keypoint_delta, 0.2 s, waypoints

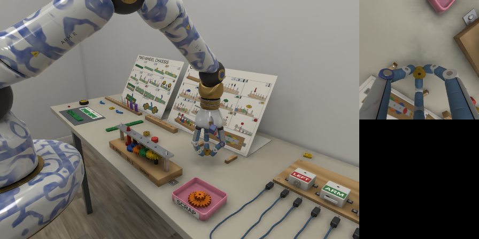R 92 369 658, 0 100 0, -86 0 51, 21, tips 0 -19 146, 17 10 146, -16 9 146. Base. Camera 415, 0 37 93, 100 -1 0

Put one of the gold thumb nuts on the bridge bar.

R463433480491501519509501479t500510495i486492493m512494495 B500500500
